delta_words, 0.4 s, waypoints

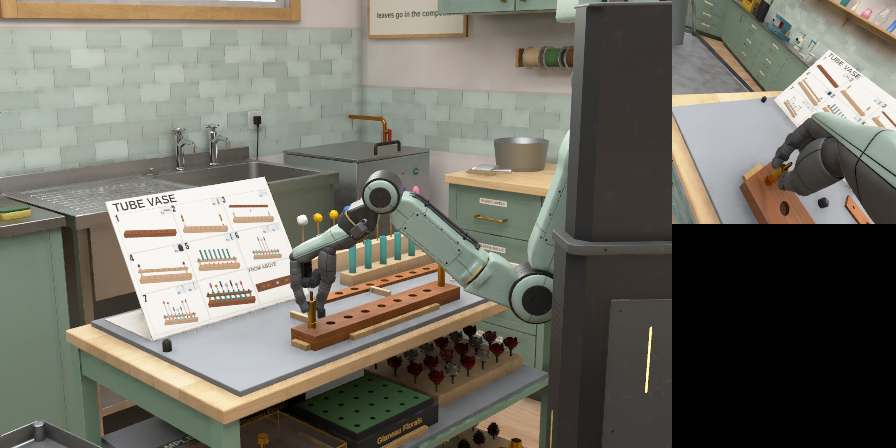R -54 497 1520, -7 100 -2, -94 -6 35, 0, tips 9 45 149, 32 65 150, 8 54 84, -14 51 75. Base. Camera 592, 0 22 98, 100 1 0

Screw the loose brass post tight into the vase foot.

R right 0 tipaway 0t514509496i495491496m500500499r500500500 B500500501
